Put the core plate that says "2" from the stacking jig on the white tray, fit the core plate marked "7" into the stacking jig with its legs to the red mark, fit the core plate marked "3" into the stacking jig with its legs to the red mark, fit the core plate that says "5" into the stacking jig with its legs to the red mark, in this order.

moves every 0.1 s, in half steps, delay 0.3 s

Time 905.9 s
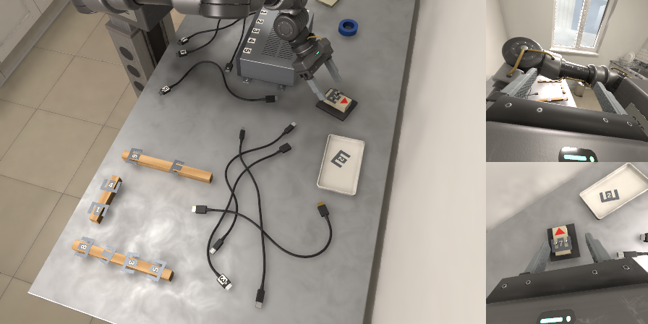C559 R550714433552575460439500421068e486626424 L475620464445507417417506555110e561646545

R424496423500492500500e426482414
R422496423500494500500
R422496421500494502500
R424498422500492502500
R426502422502492500500e373534403
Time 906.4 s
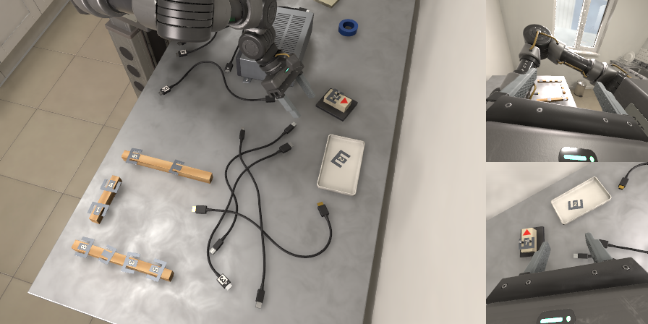C559 R529710414556575464445500417068e469618401 L475620464445507417417506555110e561646545

R426502422502492500500e361542411
R424500422500492500500
R423498425498492500500
R420500429500492500500
R422500429500492500500
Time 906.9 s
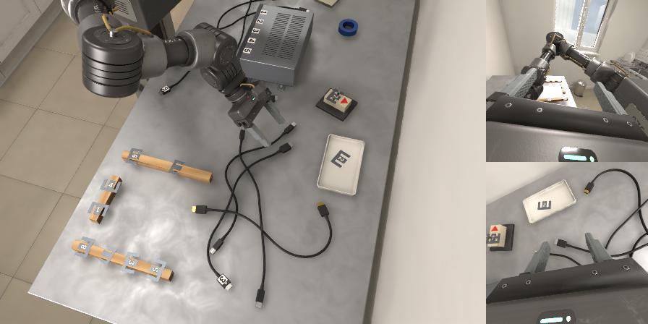C559 R509710393558575468451500413068e438623376 L475620464445507417417506555110e561646545

R420498429500492500500
R416500430498492500500
R417498434498492498500
R415498434498492498500
R415498436498492500500
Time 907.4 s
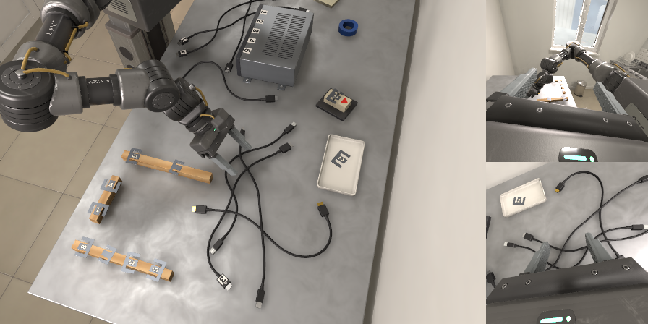C559 R487709373560575472457500410068e397633367 L475620464445507417417506555110e561646545

R413498438498492500500
R413498438498492500500
R410498439498492500500
R412498442498494500500
R412498440498494500500
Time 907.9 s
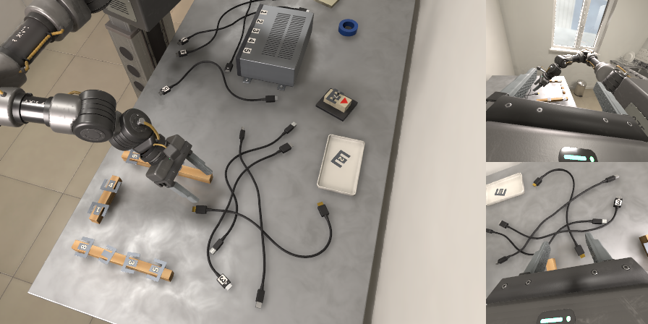C559 R464709356563574475464498407068e362644374 L475620464445507417417506555110e561646545

R410498439500492502500e452526535
R412498440500492500500e461524531
R415498438500492500500e473514523
R415498436500492500500e485504511
R418504432502492500500e500498498
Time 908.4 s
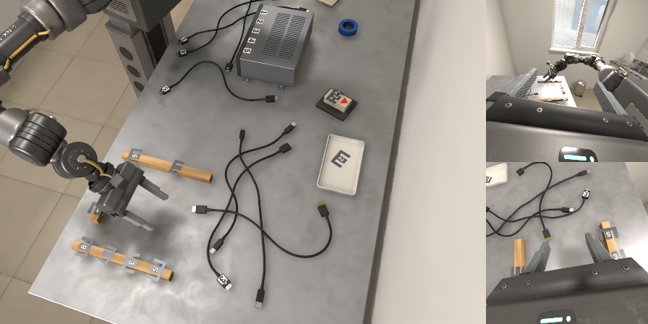C559 R440708340564573479471497404068e343651386 L475620464445507417417506555110e561646545

R429514435504494503500
R461530449504496503500
R492544468
R507538483
R509524494500500500500
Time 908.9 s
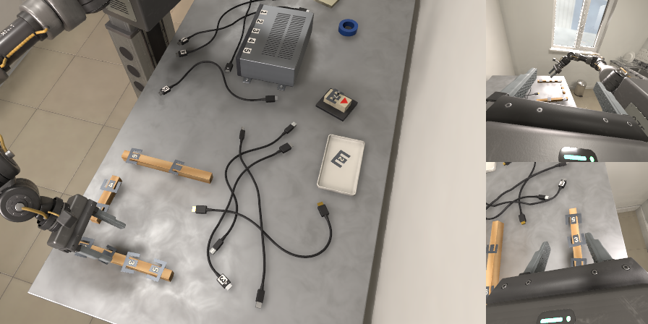C559 R419710323566574485478499402068e341652388 L475620464445507417417506555110e561646545

R506510499
R504504501
R502502500
hold
hold
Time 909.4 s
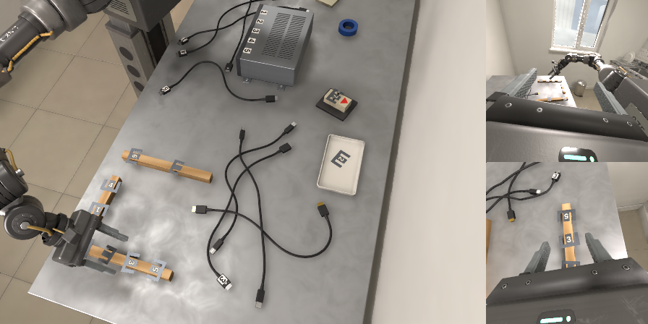C559 R420717319566574486479500402068e345650384 L475620464445507417417506555110e561646545

R500500500
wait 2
R504508499
R509518498
R513528496
R517532497500498502500
R515528497
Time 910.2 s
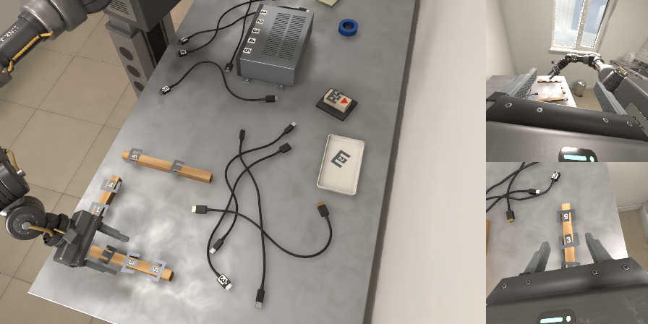C559 R420718319566574486479500402068e346650384 L475620464445507417417506555110e561646545

R511522498500500500492
R506516499
R504510501
R502504500
R502502500
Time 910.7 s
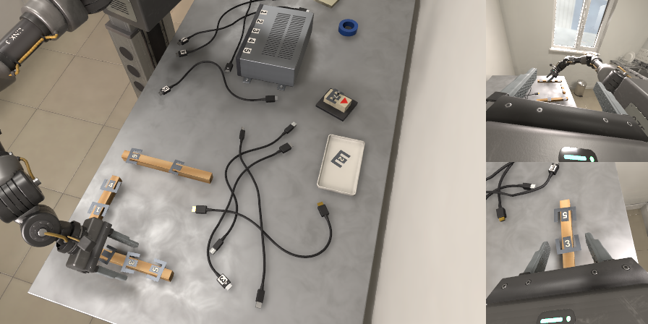C559 R424726318565575486480500402063e350649381 L475620464445507417417506555110e561646545

hold
hold
R500500500500500500482
hold
hold
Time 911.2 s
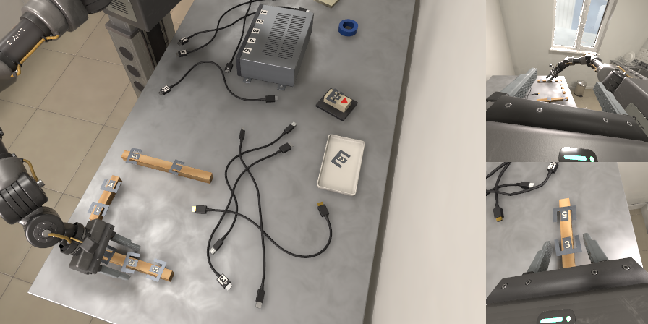C559 R425727318565574486480500402060e351649380 L475620464445507417417506555110e561646545

hold
R500498500
R500494500500500500493
R500488502
R502480502500500500504
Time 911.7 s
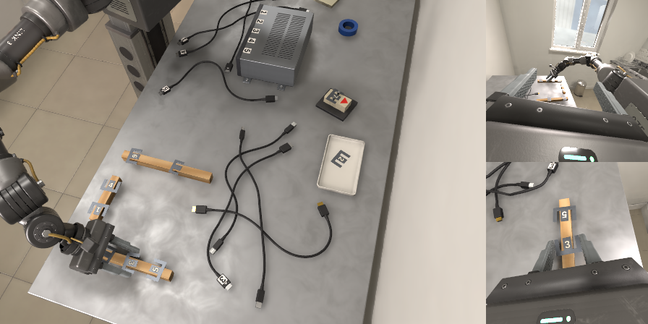C559 R425727318565574486480500402047e351649380 L475620464445507417417506555110e561646545

R502472500
R500470500
R500474500
R500484500
hold
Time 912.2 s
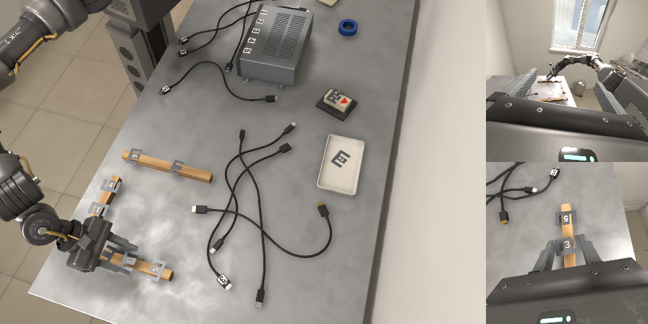C559 R425722318565574486480500402047e350649381 L475620464445507417417506555110e561646545

hold
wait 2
R507484507
R515468515500502500500
R534462531498504500500
R551466549496504499500
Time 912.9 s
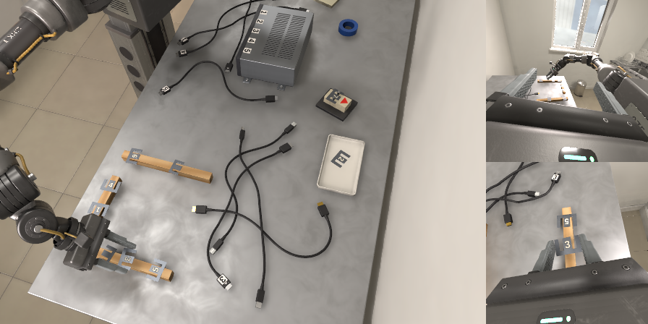C559 R425720318565574486480500402047e349649381 L475620464445507417417506555110e561646545

R567472562496506499500
R576482568498508498500
R582488569500508498500
R584492570500508500500
R584494570500508500500
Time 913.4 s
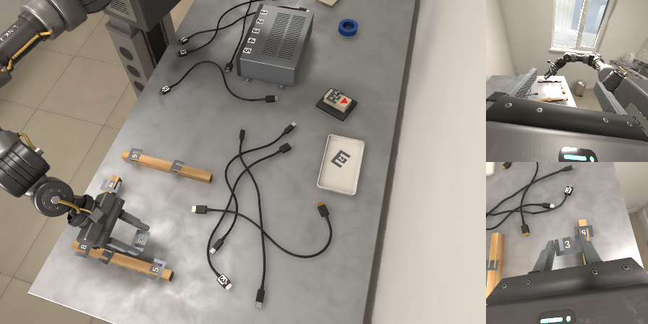C559 R435712328565574482476498403047e346649383 L475620464445507417417506555110e561646545

R583496572502508500500
R584498570502508500500
R584498570502508500500
R584498570500508498500
R584500572500506500500e596478468
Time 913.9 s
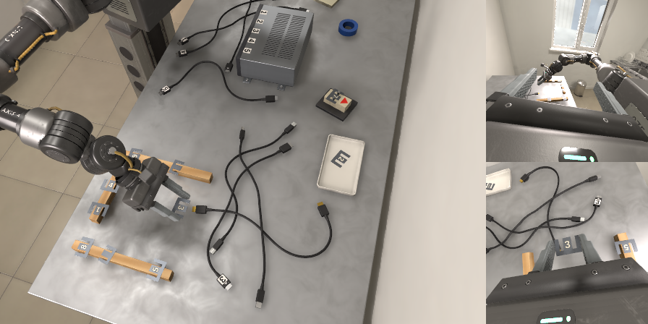C559 R458710346563574477468498405047e354646378 L475620464445507417417506555110e561646545

R582500571502506500500e611474467
R582498571502508500500e624470474
R581498575500508500500
R577500575500508500500
R576500577500508500500
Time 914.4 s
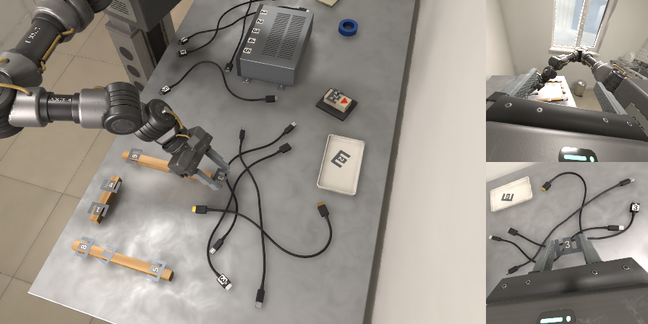C559 R480710365562574473461499408047e379641369 L475620464445507417417506555110e561646545

R574500576500508500500e655468519
R574498578500508500500e660460536
R574498578502510500500e653468549
R574498580500510500500e652472565
R571500582500508502500
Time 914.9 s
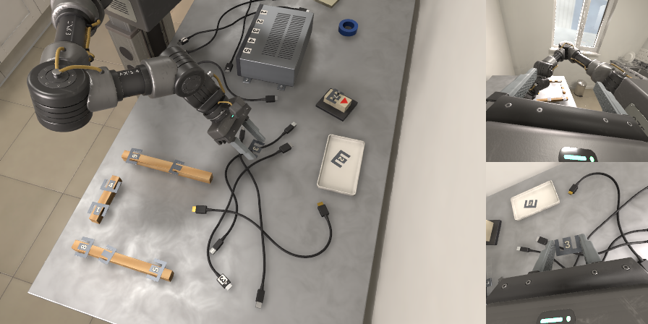C559 R501710386560574469454500411047e416633368 L475620464445507417417506555110e561646545

R571498582500508500500
R571498582500508500500
R571498582500508500500e605486597
R574498580500510500500e596472609
R574498580500510500500e584478611
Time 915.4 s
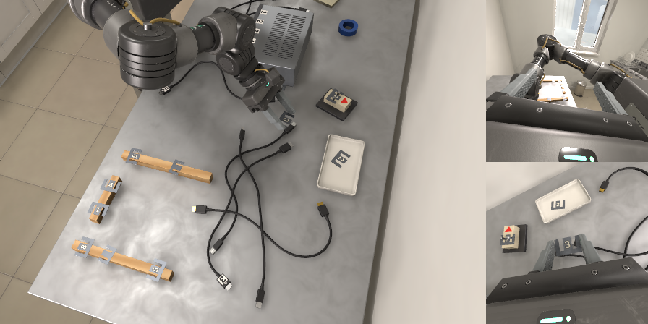C559 R521709407557574465448500415047e455626385 L475620464445507417417506555110e561646545

R574498578500508500500
R576506570500508500500
R578518560500506500500
R564532537500504498500
R547538511
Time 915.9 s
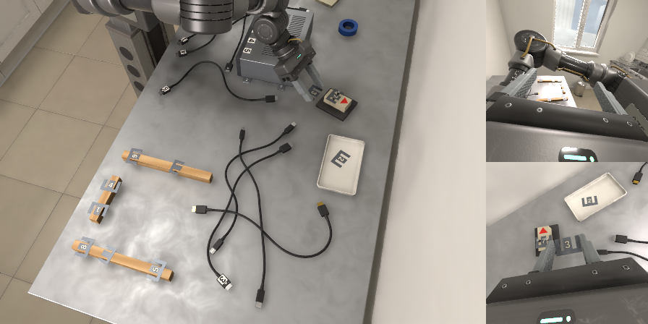C559 R541709429553575460441500420047e479623413 L475620464445507417417506555110e561646545

R525534497
R512524492
R504512493
R503506496
hold
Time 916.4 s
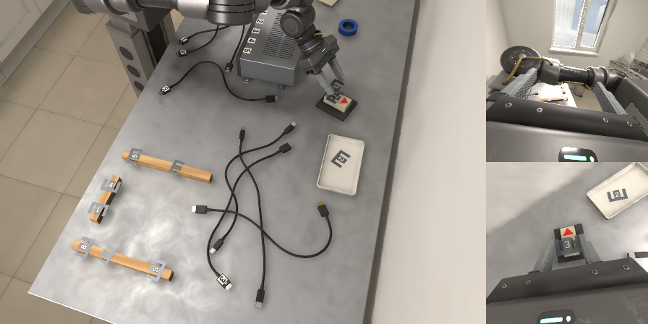C559 R556717437552575459438500422047e488632426 L475620464445507417417506555110e561646545

hold
hold
R498500500500502500500
hold
R500500500
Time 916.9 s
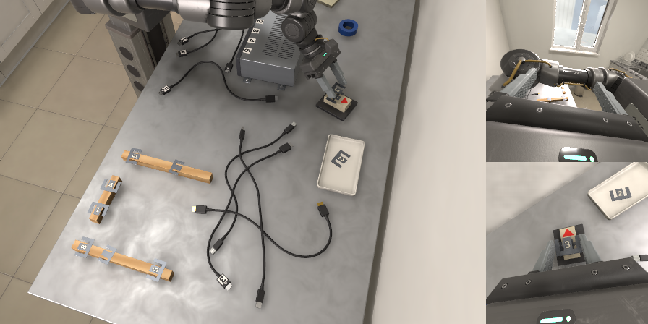C559 R557719436552575459438500422047e488634426 L475620464445507417417506555110e561646545

hold
hold
R493502505
R485502511
R476506518
R473510521
